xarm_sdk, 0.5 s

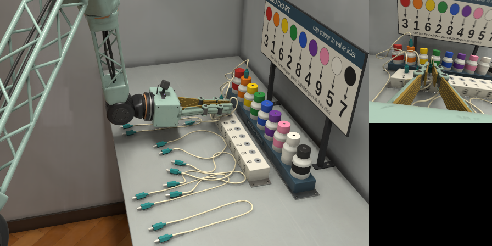R 573 -677 932, 0 -99 -14, -100 0 0, 13. Base. Camera -559 -277 1630, 82 -19 -54, -24 -97 -1
arm.set_servo_cartesian([573.0, -677.5, 932.3, 178.8, -82.0, -88.9])
arm.set_gripper_position(62)
base.move(0.0, 0.0, 0.0)

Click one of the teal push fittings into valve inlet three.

arm.set_servo_cartesian([572.8, -677.0, 923.1, 178.6, -81.9, -88.7])
arm.set_gripper_position(2)
